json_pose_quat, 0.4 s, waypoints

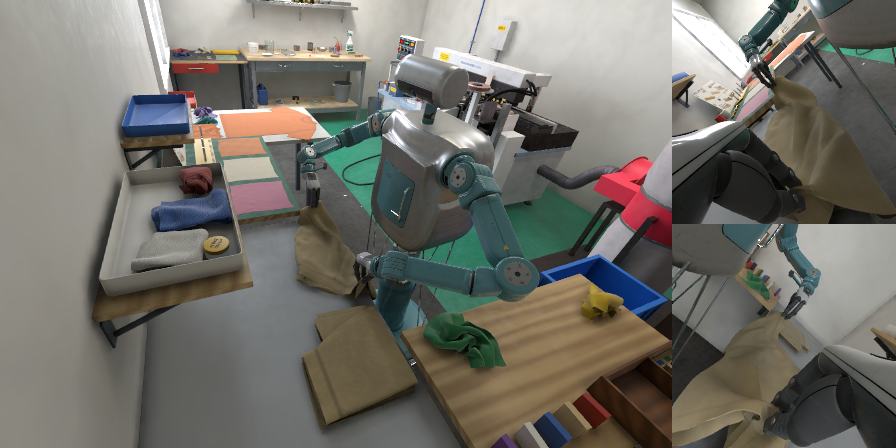R 343 -248 103, 6 27 -96, 14 95 27, 0, tips 15 36 125, 21 50 126, 4 51 126. L 334 204 102, 3 -17 -99, -17 97 -17, 0, tips 16 -34 125, 22 -49 125, 4 -47 126. Base. Camera 748 833 860, -35 -73 -59, -92 38 7
{"right": {"position": [0.343, -0.248, 0.103], "rotation": [0.018, 0.075, 0.988, 0.136], "gripper": 0.000, "thumb": [0.015, 0.036, 0.125], "index": [0.021, 0.050, 0.126], "middle": [0.004, 0.051, 0.126]}, "left": {"position": [0.334, 0.204, 0.102], "rotation": [0.008, -0.085, 0.993, -0.085], "gripper": 0.000, "thumb": [0.016, -0.034, 0.125], "index": [0.022, -0.049, 0.125], "middle": [0.004, -0.047, 0.126]}, "base": [0.000, 0.000, 0.000]}

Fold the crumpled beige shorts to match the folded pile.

{"right": {"position": [0.364, -0.243, 0.103], "rotation": [0.019, 0.083, 0.988, 0.130], "thumb": [0.019, 0.072, 0.108], "index": [0.019, 0.026, 0.113], "middle": [0.005, 0.038, 0.119]}, "left": {"position": [0.338, 0.204, 0.123], "rotation": [0.008, -0.089, 0.992, -0.085], "thumb": [0.019, -0.071, 0.108], "index": [0.018, -0.026, 0.114], "middle": [0.005, -0.035, 0.119]}}
